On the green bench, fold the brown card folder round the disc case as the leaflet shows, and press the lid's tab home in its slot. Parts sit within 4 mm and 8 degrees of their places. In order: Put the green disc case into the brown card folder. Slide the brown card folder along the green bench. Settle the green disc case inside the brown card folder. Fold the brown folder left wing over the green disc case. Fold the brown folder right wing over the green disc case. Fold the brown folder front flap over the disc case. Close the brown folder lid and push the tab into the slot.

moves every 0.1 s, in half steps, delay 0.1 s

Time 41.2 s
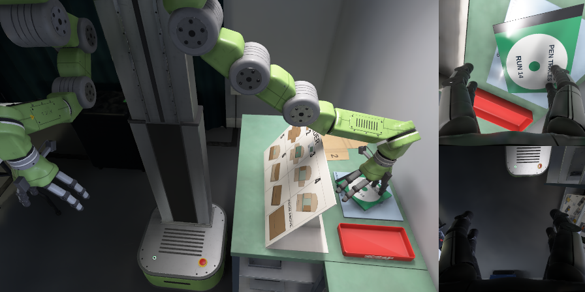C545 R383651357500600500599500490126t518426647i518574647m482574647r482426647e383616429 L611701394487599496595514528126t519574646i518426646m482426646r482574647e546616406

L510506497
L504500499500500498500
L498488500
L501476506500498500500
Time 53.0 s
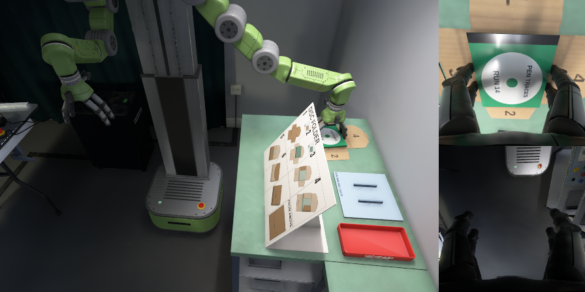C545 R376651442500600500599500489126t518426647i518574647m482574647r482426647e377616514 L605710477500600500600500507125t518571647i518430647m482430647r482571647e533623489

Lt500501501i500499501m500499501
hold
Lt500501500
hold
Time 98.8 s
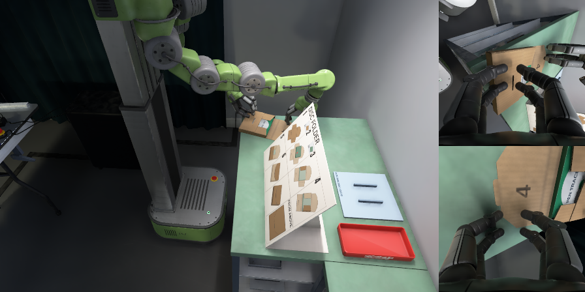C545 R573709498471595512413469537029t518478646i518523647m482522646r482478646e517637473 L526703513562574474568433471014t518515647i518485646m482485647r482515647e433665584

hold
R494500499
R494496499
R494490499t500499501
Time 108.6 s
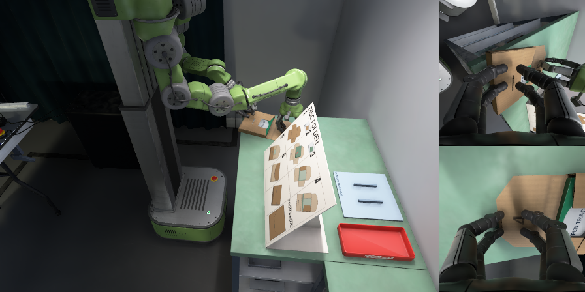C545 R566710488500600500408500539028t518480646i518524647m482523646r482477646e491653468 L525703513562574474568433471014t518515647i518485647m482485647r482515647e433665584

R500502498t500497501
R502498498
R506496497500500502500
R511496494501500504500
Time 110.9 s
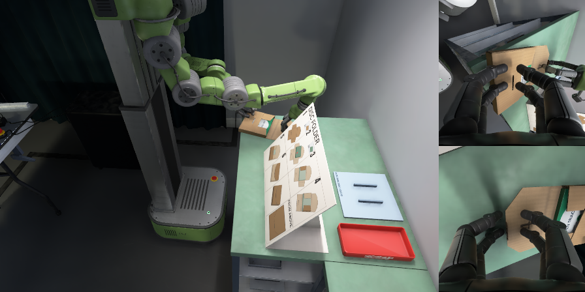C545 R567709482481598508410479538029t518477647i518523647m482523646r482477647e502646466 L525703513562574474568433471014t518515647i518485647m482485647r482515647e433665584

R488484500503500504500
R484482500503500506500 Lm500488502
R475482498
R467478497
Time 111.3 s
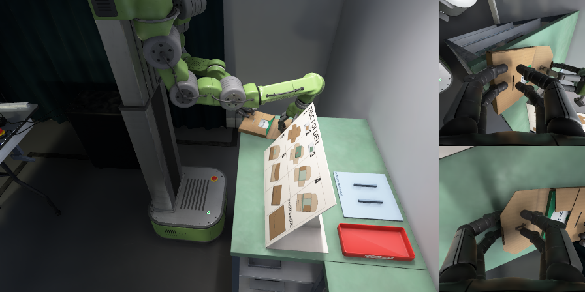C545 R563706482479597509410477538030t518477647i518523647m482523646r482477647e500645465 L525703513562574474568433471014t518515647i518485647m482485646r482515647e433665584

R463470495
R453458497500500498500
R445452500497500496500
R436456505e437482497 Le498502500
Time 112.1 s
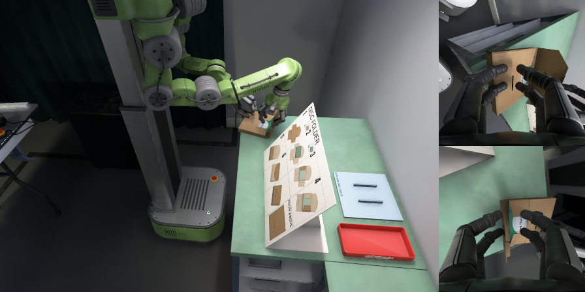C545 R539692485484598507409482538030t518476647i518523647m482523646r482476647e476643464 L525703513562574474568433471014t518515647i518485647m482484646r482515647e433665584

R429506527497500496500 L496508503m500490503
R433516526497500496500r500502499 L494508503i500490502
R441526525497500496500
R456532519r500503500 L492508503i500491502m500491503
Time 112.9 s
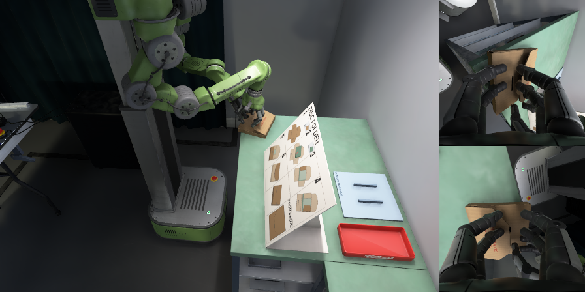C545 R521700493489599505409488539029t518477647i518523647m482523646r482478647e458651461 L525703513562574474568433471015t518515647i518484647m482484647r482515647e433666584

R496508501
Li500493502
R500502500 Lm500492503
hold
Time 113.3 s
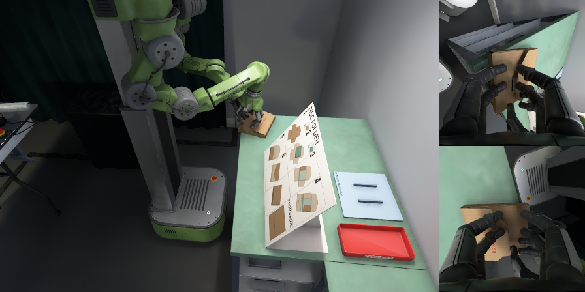C545 R521701493489599505409488539029t518477647i518523647m482523646r482478646e457651461 L524703513562574474568433471015t518515647i518484647m482485647r482515647e433665584

Lm500492502
Rr500500499 Li500494502m500492502
Rr500499500
R500502500
R500506500 L498508502i500494502m500492502
R502508500
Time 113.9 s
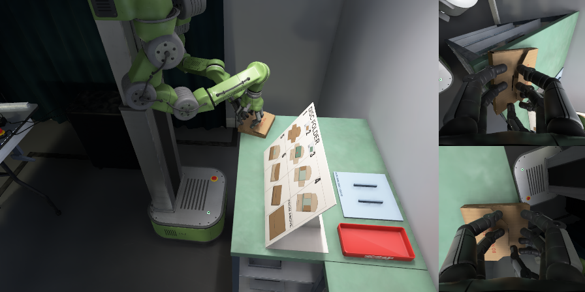C545 R521702493489599505409488539029t518477647i518523647m482523646r482478646e457652461 L524703513562574474568433471015t518515647i518484647m482485647r482515647e433665585

R502508498
R500506498r500498501 Li500494502m500492501
Rt500499500 L500508500
R500502500 L502508500i500495502
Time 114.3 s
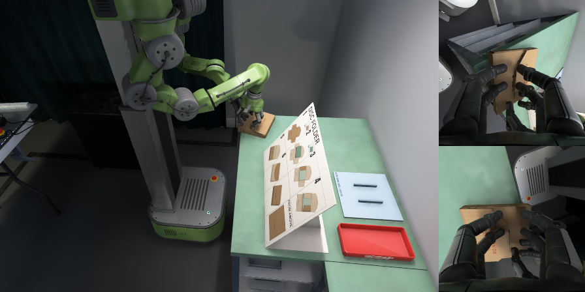C545 R521703493489599505409488539029t518478647i518523647m482523646r482478646e457652461 L524703513562574474568433471014t518515647i518485647m482485647r482515647e433665585

Rr500498501 Lm500493502
L502508500
R502504500r500498501
R502506500 L502508500
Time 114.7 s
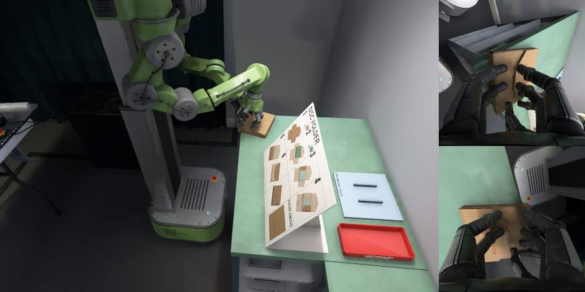C545 R521703493489599505409488539030t518477647i518523647m482523646r482478647e457652461 L525703513562574474568433471014t518515647i518485647m482485646r482515647e433666584

hold
hold
R502504498r500497500
R504504497
R504504497
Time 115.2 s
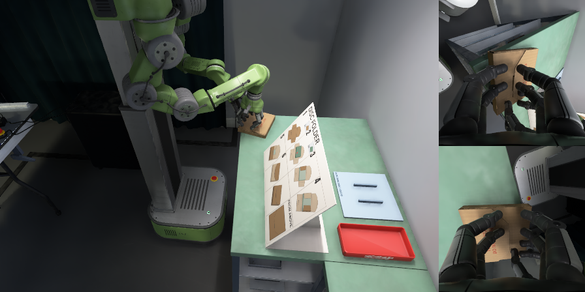C545 R521704493489599505409488539029t518478646i518523647m482523646r482478646e458653461 L525703513562574474568433471014t518515647i518485647m482485646r482515647e433666584

R504506497
R504512497r500497501
R502516500t500497501 Lm500493503
R500520500
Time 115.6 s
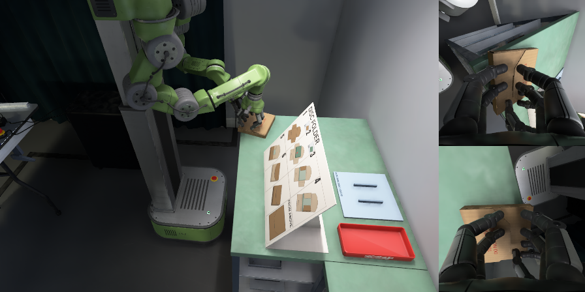C545 R522704492490599505409488539027t519480645i518523647m482523646r482479646e458653461 L525703513562574474568433471014t518515647i518485647m482485646r482515647e433666584

R500518500t500495502r500495502
R498518500
Rt500493503r500494503 Li500494502
Rr500493503
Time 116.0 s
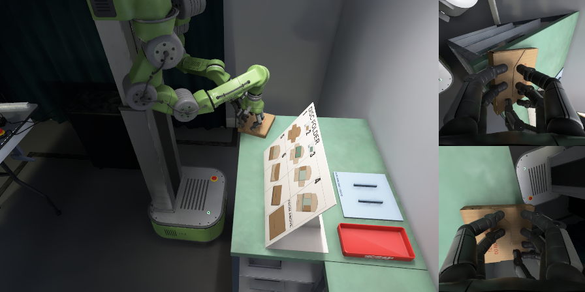C545 R522704492491599505409490539026t519480645i518523647m482523646r482479646e458654461 L524703513562574474568433471014t518515647i518485647m482485647r482515647e433666584

Rt500492503
R498514498t499488503i500503500m500503500r500489503 L502504500t500502500i500491502m500490502r500503500
R498496498t499481502i500509500m500508500r500482502 L505486503t500508500i500484502m500483502r500508500
R499474494t499473501i500514500m500514500r500474501 L510466511t500513500i500477501m500475501r500513500
R504454471t500469499i500517500m500517500r500469499 L526456537t500517500i500472498m500471498r500517500
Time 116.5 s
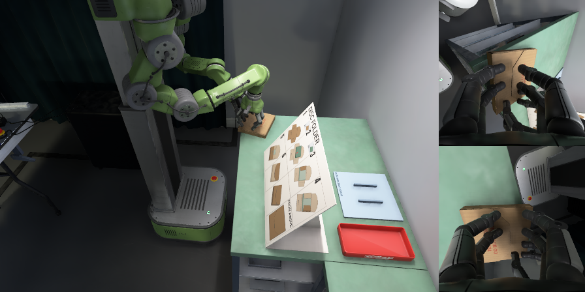C545 R521702492489599505409488539050t518463648i518530647m482529646r482465648e458652461 L525700514562574474569433471033t518522647i518473649m482472649r482521647e432666583

R504442445t501489499i500513500r500488499 L542456563t500516500i500485498m500484498r500517500
R501448423t501501500m500508500r500500499e490476489 L548462578i500496499m500497499
R499462413t500508500i500504500r500507500e493488491 L548466578i500503500m500504500e482500444
R503474423t500506500e495492493 L542474567m500505500e511518424
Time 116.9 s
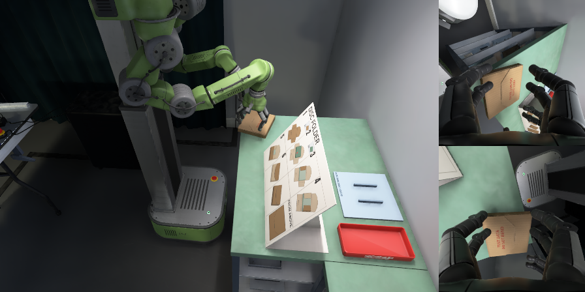C545 R522692478489599506409488539072t519454647i518542647m482542646r482454647e456647459 L535692528562574474568433471061t518537647i518460647m482459647r482537647e425665567

R504484443 L534482552
R503490463 L523490533
R501492480 L513492520
R499498492
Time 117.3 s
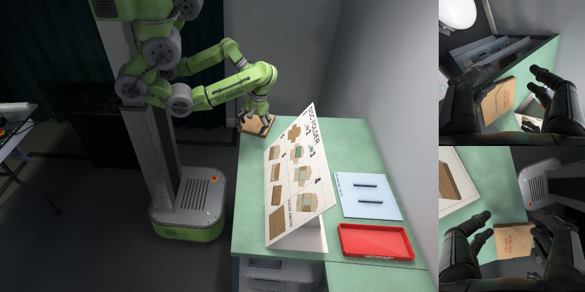C545 R523689469489599506409488539070t518457647i518543647m482542646r482456647e455645458 L540690536562574474568433471060t518538647i518461647m482461647r482538647e429669558

hold
hold
hold
hold
hold
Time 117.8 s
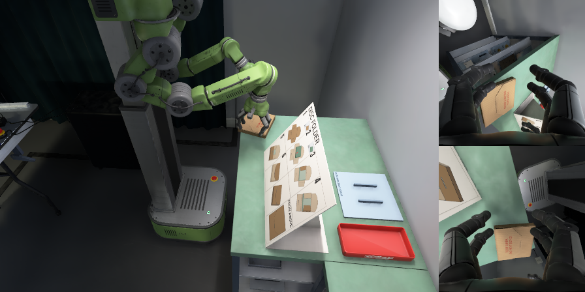C545 R523689469489599505409488539070t518457647i518543647m482542646r482456647e455645458 L540689536562574474569433471060t518538647i518461647m482461647r482538647e430670558

hold
L498500502
hold
hold
hold
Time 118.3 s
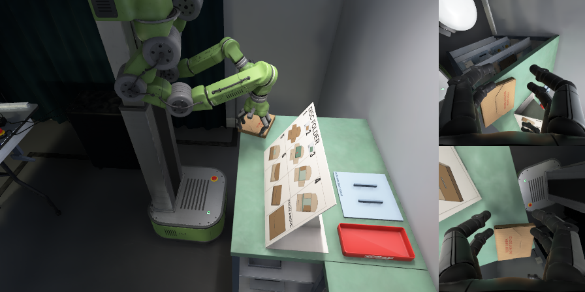C545 R523689469489599505409488539070t518457647i518543647m482542646r482456647e455645458 L540689537562574474568433471060t518538647i518461647m482461647r482538647e430670558

hold
hold
hold
hold
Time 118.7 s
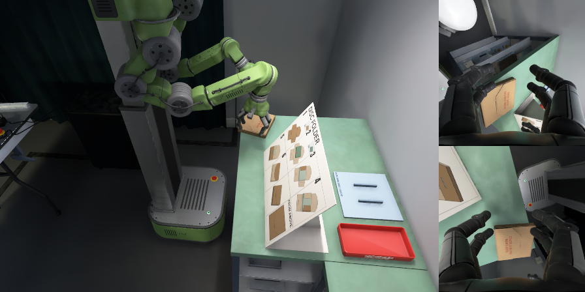C545 R523689469489599505409488539070t518457647i518543647m482542646r482456647e455645458 L540689537562574474569433471060t518538647i518461647m482461647r482538647e430670558

hold
hold
hold
hold
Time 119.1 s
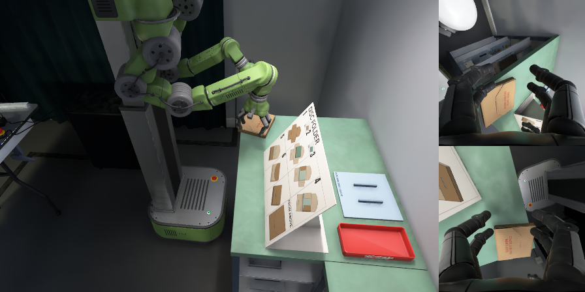C545 R523689469489599505409488539070t518457647i518543647m482542646r482456647e455645458 L540690537562574474569433471060t518538647i518461647m482461647r482538647e430670558

done
